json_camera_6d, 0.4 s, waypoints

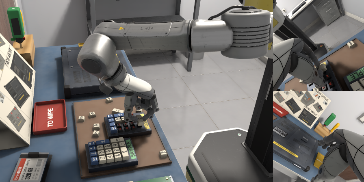R -11 -362 1150, -2 84 54, -97 11 -20, 104, tips 9 -10 133, 25 112 135, 7 113 135, -11 113 131. L 9 81 847, -2 84 54, -96 13 -23, 3, tips 17 -37 122, 19 -65 124, 7 -48 68, -11 -46 60. Camera 569, 2 -84 -54
{"right": {"position": [-0.011, -0.362, 1.150], "rotation": [0.232, 0.527, -0.818, -0.973, 0.110, -0.205], "gripper": 0.104, "thumb": [0.009, -0.010, 0.133], "index": [0.025, 0.112, 0.135], "middle": [0.007, 0.113, 0.135], "ring": [-0.011, 0.113, 0.131]}, "left": {"position": [0.009, 0.081, 0.847], "rotation": [0.265, 0.522, -0.810, -0.964, 0.128, -0.233], "gripper": 0.003, "thumb": [0.017, -0.037, 0.122], "index": [0.019, -0.065, 0.124], "middle": [0.007, -0.048, 0.068], "ring": [-0.011, -0.046, 0.060]}}

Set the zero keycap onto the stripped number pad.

{"right": {"position": [-0.011, -0.362, 1.150], "rotation": [0.232, 0.527, -0.818, -0.973, 0.109, -0.206], "gripper": 0.104, "thumb": [0.009, -0.010, 0.133], "index": [0.025, 0.112, 0.135], "middle": [0.007, 0.113, 0.135], "ring": [-0.011, 0.113, 0.131]}, "left": {"position": [0.008, 0.087, 0.850], "rotation": [0.267, 0.520, -0.811, -0.963, 0.128, -0.235], "gripper": 0.001, "thumb": [0.018, -0.045, 0.120], "index": [0.019, -0.060, 0.121], "middle": [0.007, -0.048, 0.068], "ring": [-0.011, -0.045, 0.061]}}
